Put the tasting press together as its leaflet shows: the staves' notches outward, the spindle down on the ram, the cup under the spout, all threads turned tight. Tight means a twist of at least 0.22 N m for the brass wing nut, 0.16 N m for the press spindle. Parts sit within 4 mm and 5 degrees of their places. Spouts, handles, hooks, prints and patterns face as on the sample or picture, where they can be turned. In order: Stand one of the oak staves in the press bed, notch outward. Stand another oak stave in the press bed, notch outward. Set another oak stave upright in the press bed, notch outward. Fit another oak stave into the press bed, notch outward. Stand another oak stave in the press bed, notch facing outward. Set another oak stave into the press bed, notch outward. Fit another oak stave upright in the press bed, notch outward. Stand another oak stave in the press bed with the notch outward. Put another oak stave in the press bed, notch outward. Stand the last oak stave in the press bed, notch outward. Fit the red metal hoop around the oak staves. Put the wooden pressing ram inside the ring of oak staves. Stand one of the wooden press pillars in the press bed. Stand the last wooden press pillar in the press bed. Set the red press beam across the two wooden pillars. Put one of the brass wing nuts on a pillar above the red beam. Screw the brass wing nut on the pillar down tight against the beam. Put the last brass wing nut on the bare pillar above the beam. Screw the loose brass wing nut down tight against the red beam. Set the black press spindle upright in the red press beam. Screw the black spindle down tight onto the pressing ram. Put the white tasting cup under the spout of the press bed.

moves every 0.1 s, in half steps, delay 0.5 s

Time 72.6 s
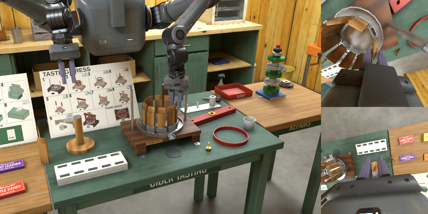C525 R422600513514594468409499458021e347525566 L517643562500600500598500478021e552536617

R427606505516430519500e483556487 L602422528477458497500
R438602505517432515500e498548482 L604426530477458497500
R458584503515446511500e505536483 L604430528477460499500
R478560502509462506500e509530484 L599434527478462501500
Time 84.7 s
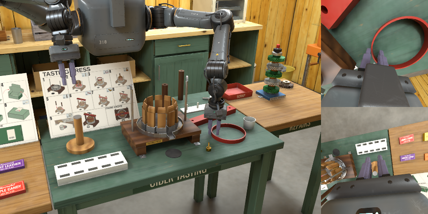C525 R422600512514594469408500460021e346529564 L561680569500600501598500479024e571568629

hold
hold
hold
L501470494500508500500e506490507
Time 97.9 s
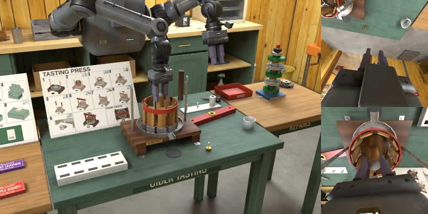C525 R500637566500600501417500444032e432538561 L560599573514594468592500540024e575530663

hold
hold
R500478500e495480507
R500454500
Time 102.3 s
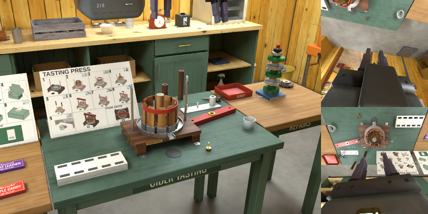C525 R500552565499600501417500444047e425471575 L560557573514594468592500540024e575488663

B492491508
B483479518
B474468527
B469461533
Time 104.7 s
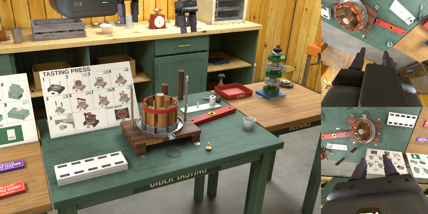C525 R468559568503600495423499436047e394473569 L530577604514597478570506571053e544493687

R417550425490506492500e416530477 L453614530511460512500e502572453
R419552425490506492500e410548471 L458608525510464510500e501574457
R420554427490506492500e407574466 L471588518509472506500e501574473
R420558429491506494500e404590471 L484564511507480505500
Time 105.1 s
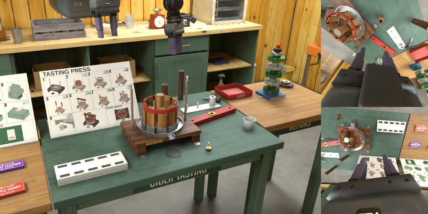C525 R449569551508599487421499439047e375477559 L517603612507599489545507589053e547502678

R427562431491506494500e410592482 L495534505
R434564438491504494500e425576493
R452558457493504493500e447558499 L500498500500500500500
R474546475495504495500e469548498
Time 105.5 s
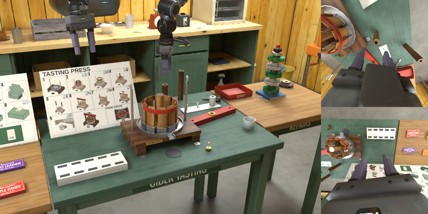C525 R431581535513597480418499443047e355485553 L507627618501600499518501598053e548518668

R490528490 L500500500
hold
R500498500498500500500
hold
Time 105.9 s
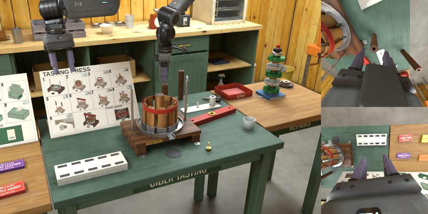C525 R415594521517595473416500446047e336503548 L506633619499600501511500599053e548526666

hold
hold
hold
L502520500
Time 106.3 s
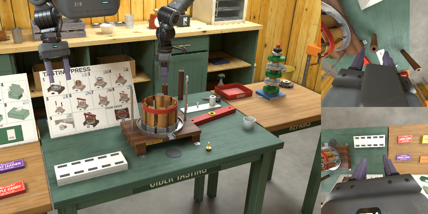C525 R413599519518594471415500447047e332510548 L506633619499600501511499599053e548526666

L502540500
L502550500498500498500
L502548500
L502540502
L500530500
L500516500
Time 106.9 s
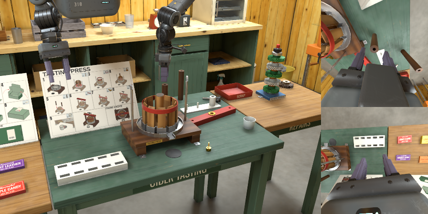C525 R413599519518594471415500447047e332510548 L506636619499600501511499599053e548528665

hold
hold
L500500500500500500460
L500500500500500500460
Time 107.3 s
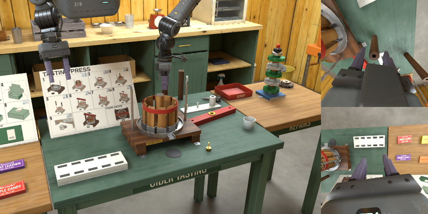C525 R413599519518594471415500447047e332510548 L506646619500600500511500599053e547534663

L500500500500500500460
hold
hold
L500500500500500500462
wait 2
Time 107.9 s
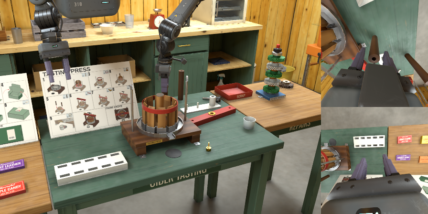C525 R413599519518594471415500447047e332510548 L506647619500600500511500599053e547534663

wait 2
L502468498500498500500
L503434495e504458509
R502500500 L509406486500496500500e505442513
L514388477500494500500e504438518
L519380465500492500500e498430513
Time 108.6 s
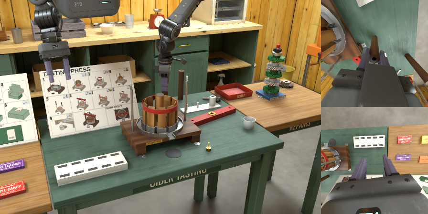C525 R413599519518594471415500447047e332510548 L506647619500600500511500599029e547534663

L526382458502492500500
L530386447502494500500
L532390438500494500500e483432489
L535394434500492500500e476426481
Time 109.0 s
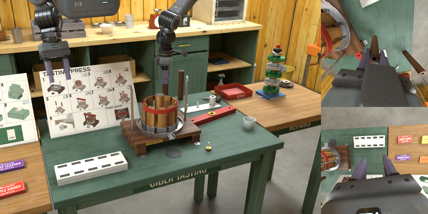C525 R413599519518594471415500447047e332509548 L507635618500600499509501600029e548526665

L541398430500492500500e468424474
L542404426500492500500e461428467
L543408422500494500500e453432459
L542424426500494500500e452446455
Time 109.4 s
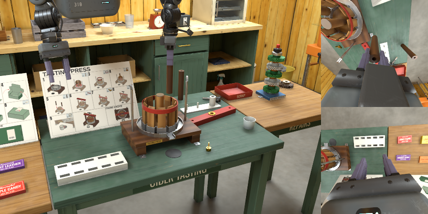C525 R413599519518594471415500447047e332510548 L513606607500600500503500600029e546508666

L537444433500494498500e458466456
L525480454500496498500e476492464
L514510477e494508479
L506516491e500508492
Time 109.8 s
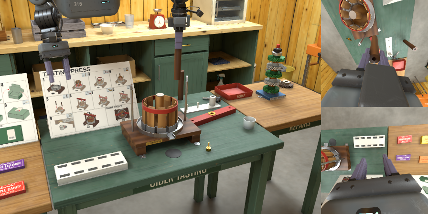C525 R413599519518594471415500447047e332510548 L521586593500600500498500600029e540496661

Le500502498
hold
hold
hold
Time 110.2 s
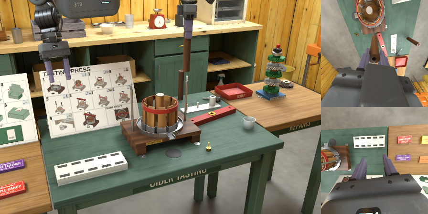C525 R413599519518594471415500447047e332510548 L528574579500600500494500600029e531489652

L500510500
L500518500
L500520502
L500516500
hold
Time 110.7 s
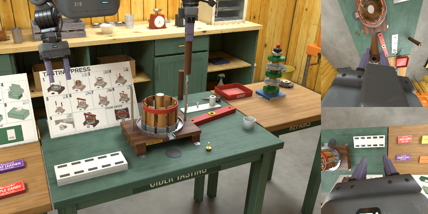C525 R413599519518594471415500447047e332510548 L529576578500600500494500600029e531490651

L500504500
hold
hold
L500524500
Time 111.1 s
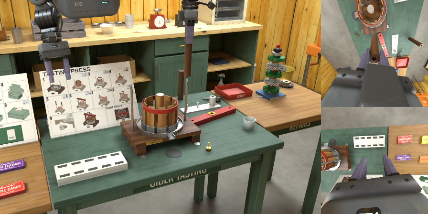C525 R413599519518594471415500447047e332510548 L529579578500600500494500600029e532491650

L500550500
L500566500
L500572500
L500572500
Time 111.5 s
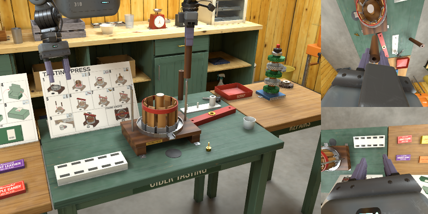C525 R413599519518594471415500447047e332510548 L529581578500600500494500600029e532492650

L500570500
L500570500
L500570500e508550488
L500570500
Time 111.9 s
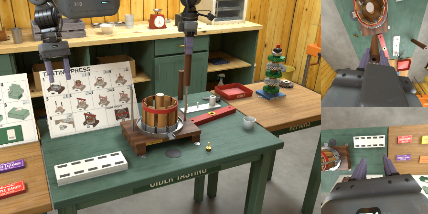C525 R413599519518594471415500447047e332510548 L529592578500600500494500600029e534497649

L500572500
L500570500
L500568500
L500554500
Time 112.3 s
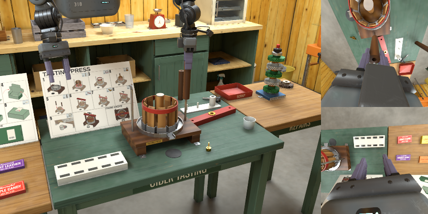C525 R413599519518594471415500447047e332510548 L529608578500600500494500600029e535506646

L500540500
L500528500
L500522500
L502512500
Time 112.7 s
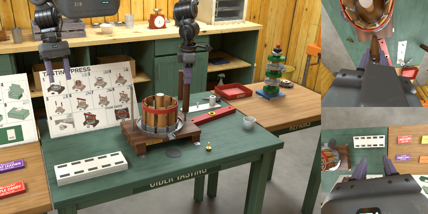C525 R413599519518594471415500447047e332510548 L529623578500600500494500600029e536516643

hold
hold
hold
hold
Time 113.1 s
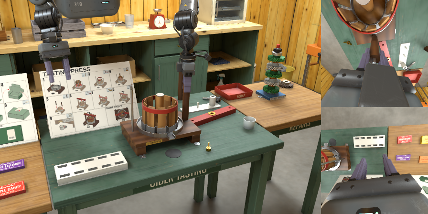C525 R413599519518594471415500447047e332510548 L529632578500600500494500600029e535522641

hold
hold
hold
L502498500500500500515
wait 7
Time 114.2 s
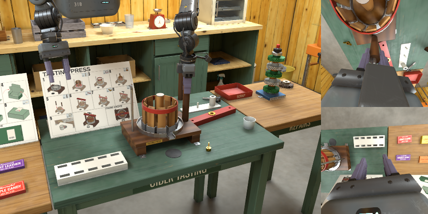C525 R413599519518594471415500447047e332510548 L529633578500600500494500600029e535523641

hold
hold
hold
L500474500
L500448500e512482518
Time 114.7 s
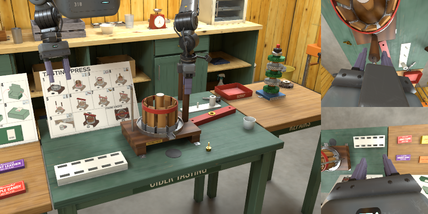C525 R413599519518594471415500447047e332510548 L530633578500600500494500600044e535523641

L502432500e510474518
L499432506500502500510e508460521
L499432525500512500500
L499440553502526500500
L500460588502536502500
L499480616500542502500
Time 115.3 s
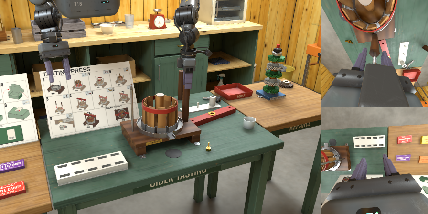C525 R413599519518594471415500447047e332509548 L530625578500600500494500600044e536521642

L498496631500544500500
L498506631500544500500e530496614
L498516631502546502500
L498522629502546502500e519536623
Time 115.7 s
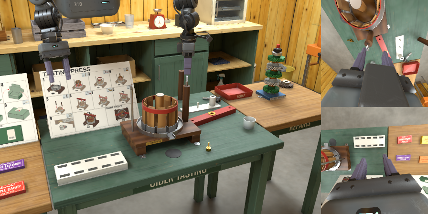C525 R413599519518594471415500447047e332510548 L529611586501600500507500600053e540512650

L498528629502544502500
L498532629500544500500
L497536625500546500500e485562638
L497542623502546502500e471570637
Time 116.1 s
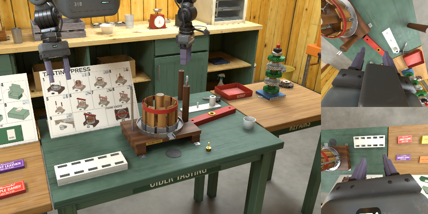C525 R413599519518594471415500447047e332509548 L530611618500600500544500590054e549510681

L499552616502544500500e455560628
L499558606500540500500e452546612
L500554578500532500500e462522573
L501546547500524500500e481506535
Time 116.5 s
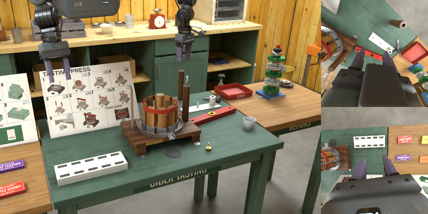C525 R413599519518594471415500447047e332509548 L529618646500600500572500570054e549522711

L502528520500514500500
hold
hold
hold
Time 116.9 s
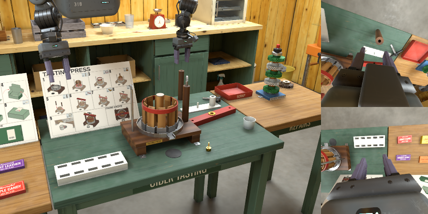C525 R413599519518594471415500447047e332509548 L529629667499600500588501548054e541531731

hold
hold
hold
L498500498
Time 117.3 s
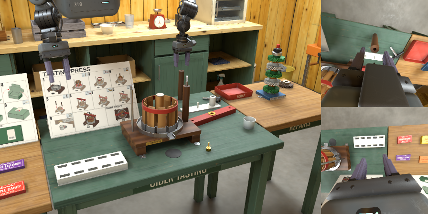C525 R413599519518594471415500447047e332510548 L529633671499600500592500540054e539532736

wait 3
L502522500
L502542500
L502550502500500498500
L502548502
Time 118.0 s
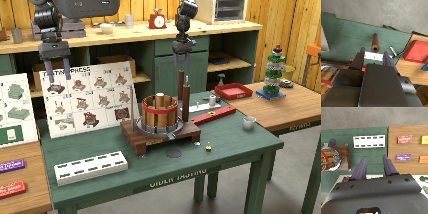C525 R413599519518594471415500447047e332510548 L529633671499600500592501540054e539532736

L500540502
L500528500
L500514500
hold
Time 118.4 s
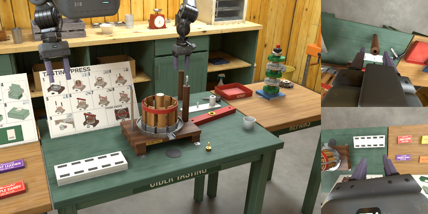C525 R413599519518594471415500447047e332510548 L529639670499600500592500540054e540532733

hold
L500500500500500500460
L500500500500500500460
L500500500500500500460
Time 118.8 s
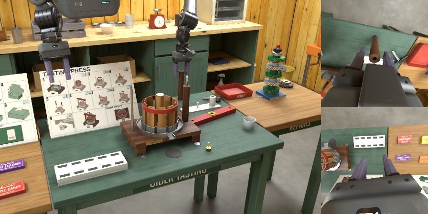C525 R413599519518594471415500447047e332510548 L529647671500600500592500540054e542533729

hold
hold
L500500500500500500460
hold
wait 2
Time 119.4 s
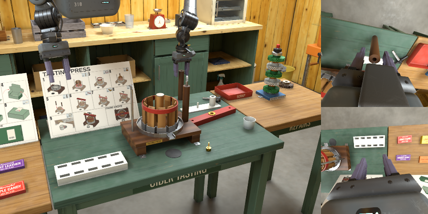C525 R413599519518594471415500447047e332510548 L529647671500600500592500540047e543533729

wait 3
L496478493500502500500
L492456479500508500500
L480442453500516500500
L465436430500522500500
L458434413500526500500
L456436407500528500500
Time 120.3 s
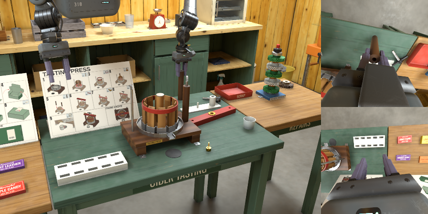C525 R413599519518594471415500447047e332510548 L529647671500600500592500540029e543533729

L456436405502530500500
L454438405500530500500
L454440403500528502500e510458378
L454440403500528502500e496432372
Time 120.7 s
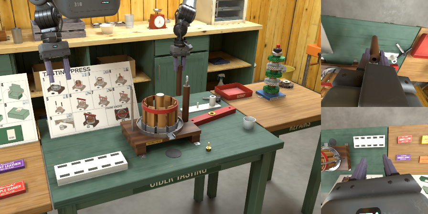C525 R413599519518594471415500447047e332510548 L525636661500600500595500530029e545532723

L455440401500530500500e485428378
L454442403500530500500e473430387
L452442404500528500500e465436397
L453440401498528500500e454432407
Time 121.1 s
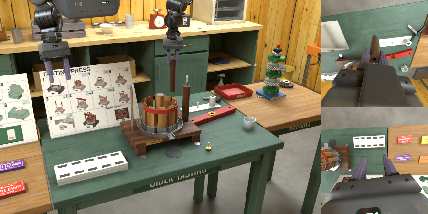C525 R413599519518594471415499447047e332510548 L515622641501600500600499508029e551528698

L454444403500528500500e445432413
L456444403500528500500e442446418
L453444401500530500500e442460424
L453444401498530500500e439466431
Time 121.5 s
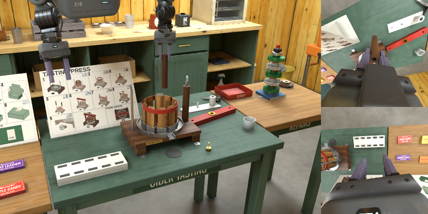C525 R413599519518594471415499447047e332510548 L504609620500600501599500486029e548513671

L453446401498528500500e433472432
L453448401500528500500e419460435
L451448400500528500500e406452440
L453450399498528500500e405466444
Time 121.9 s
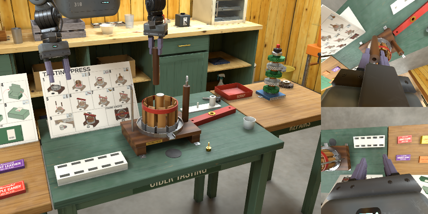C525 R413599519518594471415499447047e332509548 L494596598501600501594500465029e537500651

L457460409498526500500e412484449
L463472422500522500500
L475494448500514500500
L488514472498508500500
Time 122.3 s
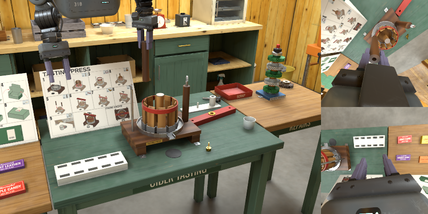C525 R413599519518594471415499447047e332509548 L484584576500600501584500445029e521492636

L498514490
L500504498
hold
hold
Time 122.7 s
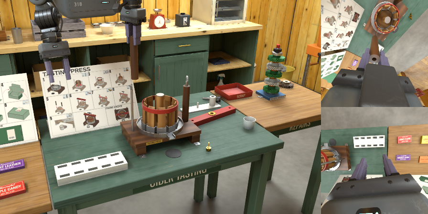C525 R413599519518594471415499447047e332509548 L474575557500600501571501430029e501487624

hold
L498508500
L498514498500498500500
L498516498
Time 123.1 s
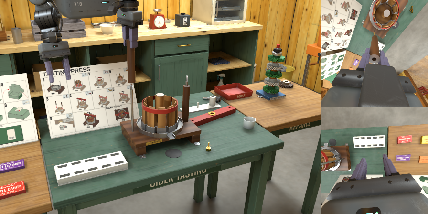C525 R413599519518594471415500447047e332509548 L472577553500600500569500427029e498489622

L500514500
L500510502
hold
hold
hold
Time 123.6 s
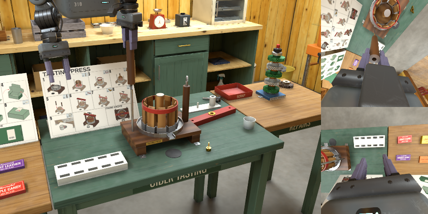C525 R413599519518594471415500447047e332510548 L472579553500600500569500428029e498490621

L500524500
L500550500
L500566500
L500568500
L500570500
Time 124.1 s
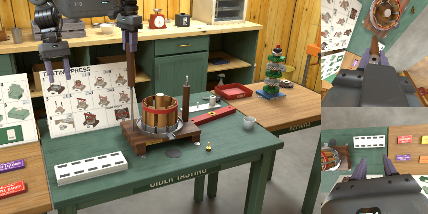C525 R413599519518594471415500447047e332510548 L472581553500600500569500428029e498491621

L500572500
L500572500
L500570500
L500570498
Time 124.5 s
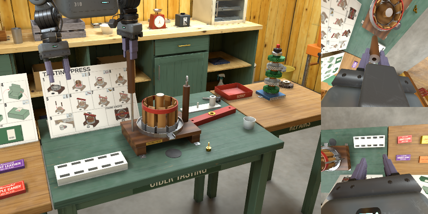C525 R413599519518594471415500447047e332510548 L472590553500600500569500428029e499496619

L500570498
L500570500
L500566500
L500554500
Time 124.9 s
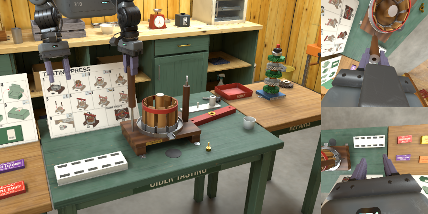C525 R413599519518594471415500447047e332510548 L472606553500600500569500428029e500505616

L500540500
L500530500
L500522500
L500512500
